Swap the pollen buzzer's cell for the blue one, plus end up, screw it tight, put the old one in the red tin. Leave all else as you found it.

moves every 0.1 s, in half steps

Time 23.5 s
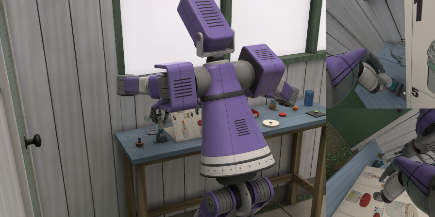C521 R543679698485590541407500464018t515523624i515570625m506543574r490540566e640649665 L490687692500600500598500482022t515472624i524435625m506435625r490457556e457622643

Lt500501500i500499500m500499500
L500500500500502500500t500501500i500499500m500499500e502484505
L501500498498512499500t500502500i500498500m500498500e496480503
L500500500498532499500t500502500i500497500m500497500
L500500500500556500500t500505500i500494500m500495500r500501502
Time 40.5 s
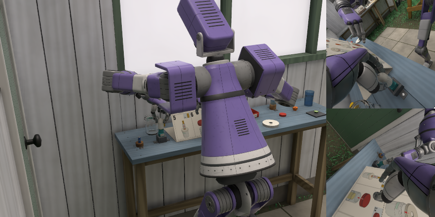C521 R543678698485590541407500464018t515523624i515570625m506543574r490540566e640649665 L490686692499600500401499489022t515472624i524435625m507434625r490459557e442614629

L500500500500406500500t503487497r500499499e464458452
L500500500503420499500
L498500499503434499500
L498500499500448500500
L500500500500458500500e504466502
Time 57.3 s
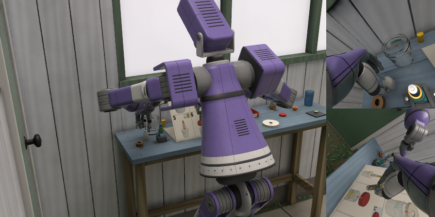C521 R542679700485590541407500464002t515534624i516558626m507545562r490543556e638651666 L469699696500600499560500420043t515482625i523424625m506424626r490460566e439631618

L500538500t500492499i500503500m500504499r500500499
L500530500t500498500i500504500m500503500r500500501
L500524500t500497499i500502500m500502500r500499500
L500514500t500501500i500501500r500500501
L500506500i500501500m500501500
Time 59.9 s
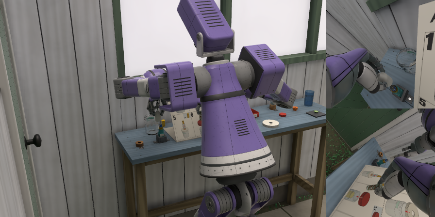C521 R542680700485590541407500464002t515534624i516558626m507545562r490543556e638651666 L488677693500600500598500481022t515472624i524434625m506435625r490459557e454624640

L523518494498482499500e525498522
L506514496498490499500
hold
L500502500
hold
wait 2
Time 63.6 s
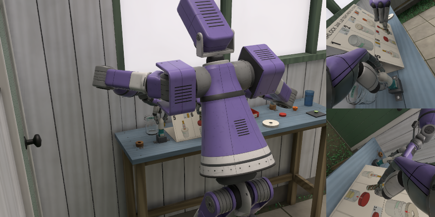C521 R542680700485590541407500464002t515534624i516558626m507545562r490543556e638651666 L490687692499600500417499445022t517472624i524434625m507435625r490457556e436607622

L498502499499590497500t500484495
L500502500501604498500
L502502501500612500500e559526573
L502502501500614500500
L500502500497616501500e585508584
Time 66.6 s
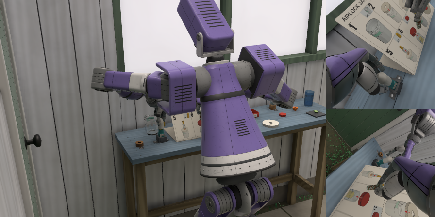C521 R542679700485590541407500464002t515534624i516558626m507545562r490543556e638651666 L490687692500600499478499402037t515479624i524428625m507427625r490460566e435609619

L501500503502398501500e519548525
L501500503502390501500
L501498503502388501500e550536566
L500502500499386502500
L501500498499386502500e568536573
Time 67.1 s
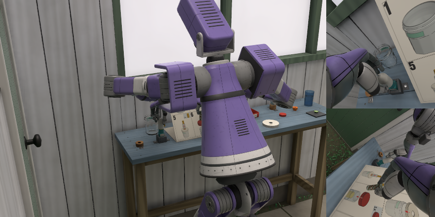C521 R542680700485590541407500464002t515534624i516558626m507545562r490543556e638651666 L490687692501600500571499429037t515479624i524428625m507427625r490460566e444620631

L503502499499388502500i500501500e574532567
L503502499498404504500t500494500i500505500m500506500e567510559
L503500499496428503500t500490500m500510500e551486546
L501500498497458501500t500496500i500505500m500505500e530480529
L501500498500482500500t500502500i500505500m500505500
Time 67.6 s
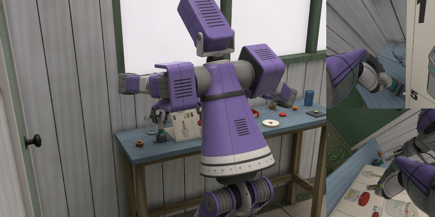C521 R542679700485590541407500464002t515534624i516558626m507545562r490543556e638651666 L490687692500600500599500487026t515474625i524433625m507434625r490460566e458621644

Lt500498500i500501500m500501500
L500500500t501490498i499502499m500504499r500500499
Lt502484496i499503498m499504498r500500497
L500500500497512501500t501487497i499505499
L500500500499532502500i499506499m500506498r500500497
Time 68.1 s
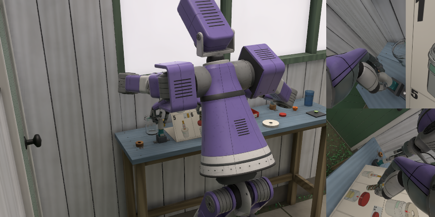C521 R542679700485590541407500464002t515534624i516558626m507545562r490543556e638651666 L490687692500600500598500481023t515473624i524434625m506435625r490460563e458621644

L499500502500558500500t501488497m500506498r500500497
L498500499501584498500e449470463
L498500499500598500500t501487496r500500497
L500500500500602500500t500485496i499506498m500506498r500499497e439464444
L500500500500604500500t500483495i499507498m500507497
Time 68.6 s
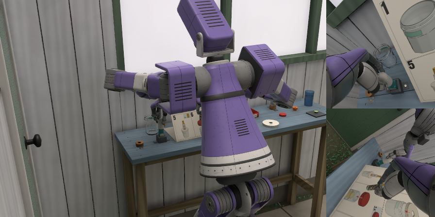C521 R542680700485590541407500464002t515534624i516558626m507545562r490543556e638651666 L490687692499600500554500416023t516473624i523434625m506436625r490459559e446614634

L498500499499604497500i499508498r500499498e448468435
L498500499499602497500t500483495r500499498
L501500498501604498500e473460457
L501500498501596498500
L501500498499584497500r500499499e500456496
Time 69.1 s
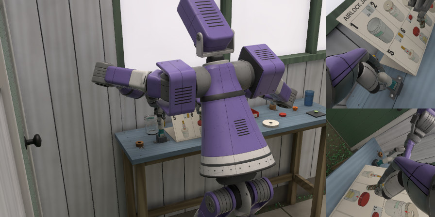C521 R542679700485590541407500464002t515534624i516558626m507545562r490543556e638651666 L490687692499600500468499405022t515472624i523434625m506435625r490458556e436604622

L497500501499568497500e506464505
L498500504501550498500e505480507
L498500504500536500500e501502503
L500498500500528500500
L500500500500532500500
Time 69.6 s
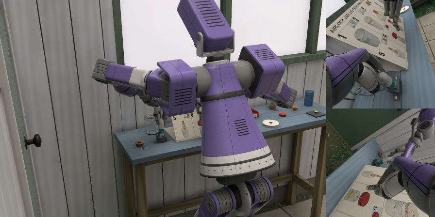C521 R542679700485590541407500464002t515534624i516558626m507545562r490543556e638651666 L490687692500600500434500425022t515472624i523434625m506435625r490457556e437601622

L500500500500544500500t499483496
L500500500500560500500
L501500498500574500500
L500500500500588500500
L500500500500598500500e540534554
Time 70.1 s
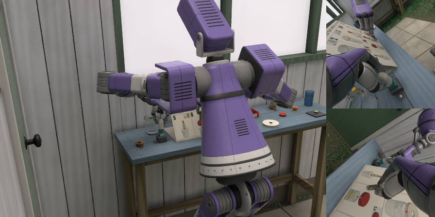C521 R542679700485590541407500464002t515534624i516558626m507545562r490543556e638651666 L490687692500600500402500479022t514472624i523434625m506435625r490457556e439614625

L500500500500604500500
L502500501500604500500e566514574
L502500501500604500500
L500500500499604502500e581502570
L500500500499590502500
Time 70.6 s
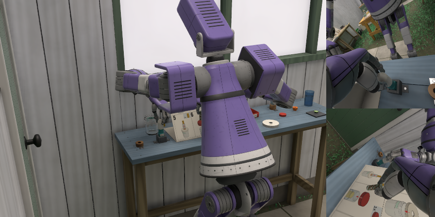C521 R542679700485590541407500464002t515534624i516558626m507545562r490543556e638651666 L490687692501600500425501566022t514472625i523434625m506435625r490457556e456618643

L500500500499568502500t500484495i499507498m500507498e557490542
L500500500501544503500t500492498i500503499m500503499
L500500500501520503500t500499500i500499500m500499500
Lt500501500i500499500
L498500499499496502500t500501500i500498500m500498500
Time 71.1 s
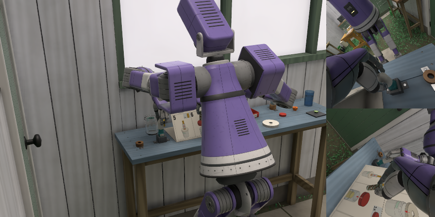C521 R542679700485590541407500464002t515534624i516558626m507545562r490543556e638651666 L490687692500600500445500584026t514474625i524433625m506434625r490457556e464617649

L498500499499480502500t500502500i500498500m500498500
L500500500500460500500t500503500i500497500m500496500
L498502499500432500500t500506500i500495500m500495500r500502504e449498463
L497500501500406500500t501504500r500501505
L497500501500392500500m500497500r500501506e417488429
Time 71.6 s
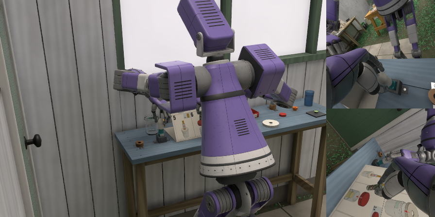C521 R542679700485590541407500464002t515534624i516558626m507545562r490543556e638650666 L490687692499600499408500540037t515480625i524428625m506428625r490459560e454617641

L500500500500386500500r500501506
L500498500502388501500r500501505
L500496500503390499500e444462429
L498500499503402499500
L500500500503416499500t500499500r500500501
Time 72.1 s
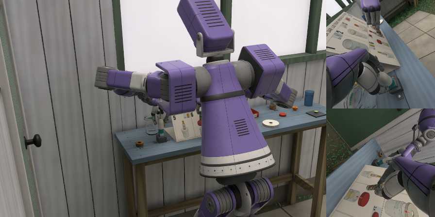C521 R542679700485590541407500464002t515534624i516558626m507545562r490543556e638651666 L490688692499600499415498448038t515480625i524427625m506427625r490460565e438609624

L501500498501434498500
L501496498501448498500e503452499
L500498500501460498500
L502500501501468498500e502484501
L501502498498466499500
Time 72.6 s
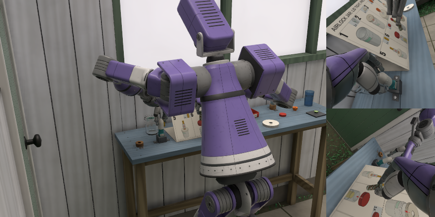C521 R542680700485590541407500464002t515534624i516558626m507545562r490543556e638651666 L490687692500600500443500418037t515479625i524427625m506427625r490460566e438598623

L501500498499454502500
L500500500499440502500
L499500502502420501500
L498500504502404501500e508556511
L498498504502392501500
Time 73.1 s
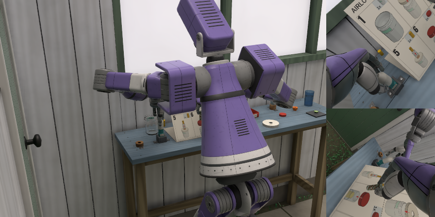C521 R542679700485590541407500464002t515534624i516558626m507545562r490543556e638651666 L490687692500600499508499400037t515479625i524427625m506427625r490460566e436611621

L501498503502388501500e543538560
L503502499502386501500
L502502501501388503500e566534574
L501502498499386502500
L503500499497394501500t500495500i500504500m500504500e568528560
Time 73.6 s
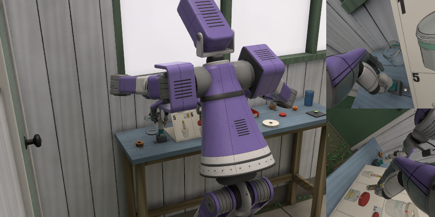C521 R542679700485590541407500464002t515534624i516558626m507545562r490543556e638651666 L490687692501600501589500455037t515479625i524427625m506427625r490460566e450621637

L504502497497418501500t500494500i500509500m500509500e555504546
L503500499496446503500t500494500i500505500m500505500e539486533
L500500500497474501500t500494500i500505500m500505500
Lt500495498i500501499m500501499
Lt501489497i499505499m500504498r500500497
Lt502483495i499508498m500507497
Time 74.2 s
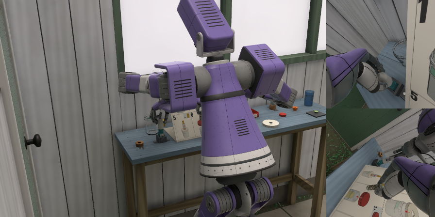C521 R542679700485590541407500464002t515534624i516558626m507545562r490543556e638651666 L490687692500600500599500488024t515473624i524434625m506434625r490460566e458621644

L500500500499506502500t502483495r500500497
L500500500500524500500t502483495i499509497m499508497r500500497
L500500500500546500500r500500497e474478485
L498500499500574500500m500507498r500500497
L498500499500594500500r500500497
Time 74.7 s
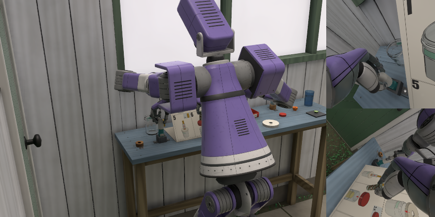C521 R542679700485590541407500464002t515534624i516558626m507545562r490543556e638651666 L490687692500600499590500456022t515472624i524435625m506435624r490459560e453617641

L498500499501602498500e439466444
L500500500501604498500t501483495r500499497
L500500500501606498500e443466435
L500500500501606498500
L500500500501604498500i498508498r500499499e465464449
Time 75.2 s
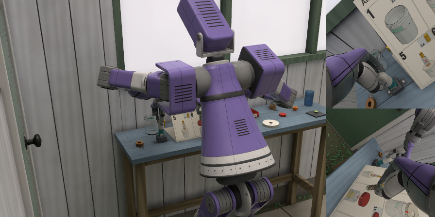C521 R542680700485590541407500464002t515534624i516558626m507545562r490543556e638651666 L490688692500600499518499402022t515472624i524435625m506435625r490459557e439609626

L500500500501598498500
L499500497499588497500e495454488
L501500498499576497500e509452509
L499500502501556498500e514460516
L498500504502542501500e510482512
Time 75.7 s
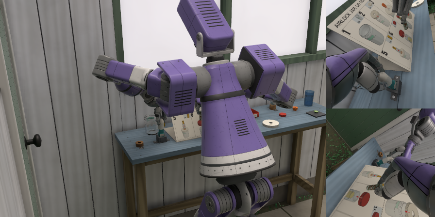C521 R542679700485590541407500464002t515534624i516558626m507545562r490543556e638651666 L490687692500600500446500416022t515472624i523434625m506435625r490458556e438597624

L499500502500530500500e498510499
L500500500500530500500e489536490
L500500500500540500500
L500500500500554500500
L500500500500568500500
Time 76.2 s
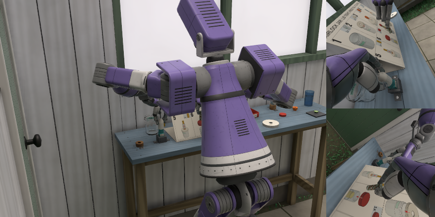C521 R542679700485590541407500464002t515534624i516558626m507545562r490543556e638651666 L490688692499600500420499440022t515472624i523434625m506435625r490458556e437606622

L500500500500580500500
L500500500500592500500e534542544
L500500500500602500500
L500500500500606500500e562520572
L501502498498604499500
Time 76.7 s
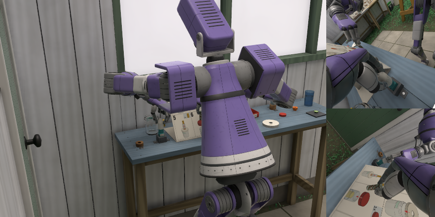C521 R542679700485590541407500464002t515534624i516558626m507545562r490543556e638651666 L490688692500600500402500518022t515472624i523434625m506435625r490458556e446617634

L500500500499606502500e581504575
L500500500499596502500
L500500500499578502500e563492548
L500500500499552502500t500489497i500506498m500504498r500499500
L498498499501530503500t500497500i500501500m500501500r500499500
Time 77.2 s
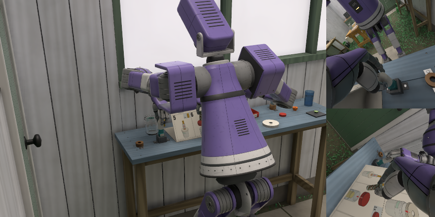C521 R542680700485590541407500464002t515534624i516558626m507545562r490543556e638651666 L490688692501600500441501581022t515472624i524435625m506435625r490457556e463618648

Lt500501500i500499500m500499500r500501500
L498500499501500503500t500501500i499498500m500498500r500501500
L500500500499486502500t500501500i500498500m500498500
L500500500499466502500t500502500i500497500m500497500
L500502500500444500500t500505500i500495500m500494500r500501502e460496473
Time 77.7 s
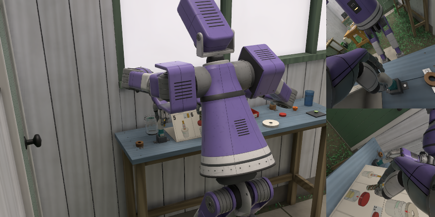C521 R542679700485590541407500464002t515534624i516558626m507545562r490543556e638651666 L490687692500600500436500577028t515475625i524432625m506433625r490458556e461618647

L498502499500416500500r500501505
L497500501500396500500t500503500r500500507e421490435
L498500499500386500500r500501506
L498498499500388500500r500501505e426480420
L500498500503388499500
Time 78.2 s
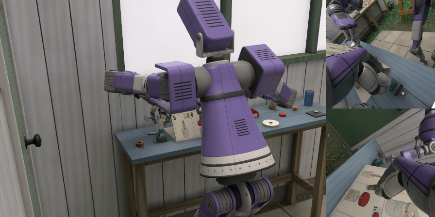C521 R542679700485590541407500464002t515534624i516558626m507545562r490543556e638651666 L490688692499600499400499499037t515480625i523428625m506427625r490460564e443614631

L500498500503394499500e454456441
L501500498503408499500
L500498500501424498500
L500498500501442498500e503446499
L501500498501456498500e505462503
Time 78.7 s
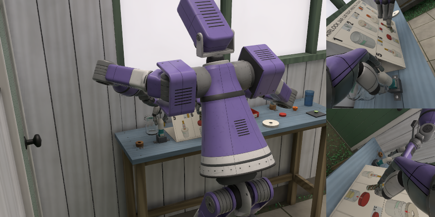C521 R542679700485590541407500464002t515534624i516558626m507545562r490543556e638651666 L490688692499600499429499430037t515480625i523428625m506427625r490460566e438601623

L501500498501466498500
L501502498500468500500
L503500499500460500500
L503500499500448500500
L497500501500426500500
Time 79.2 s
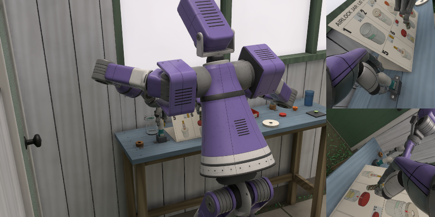C521 R542680700485590541407500464002t515534624i516558626m507545562r490543556e638651666 L490688691500600499459499409037t515480625i523428625m506427625r490460566e436603621

L496500503500408500500
L498498504502396501500e519552528
L501498503501388503500e539536556
L501500503501386503500
L502500501501386503500e564536573
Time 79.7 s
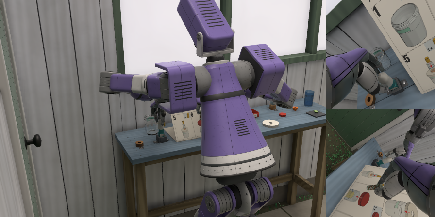C521 R542679700485590541407500464002t515534624i516558626m507545562r490543556e638651666 L490687692501600500550499413037t515480625i523428625m506427625r490460566e442616629

L503502499499388502500
L503500499499388502500t500497500i500501500m500501500e571534563
L503502499497410501500t500494500i500507500m500507500e560514551
L503500499497436501500t500494500i500510500m500510500e544490541
L501500498499466502500t500495500i500504500m500505500
